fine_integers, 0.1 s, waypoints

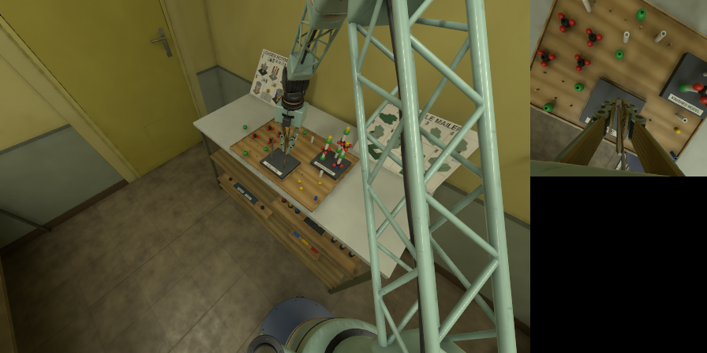R 723 433 104, -1 0 -100, 0 -100 0, 13. Base. Camera 47 241 784, 54 25 -80, 42 -91 0
72323,43279,10388,31367,28,-127,1310,0,0,0

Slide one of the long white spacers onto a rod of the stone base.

72361,43303,7973,31416,1,1,946,-9,5,3
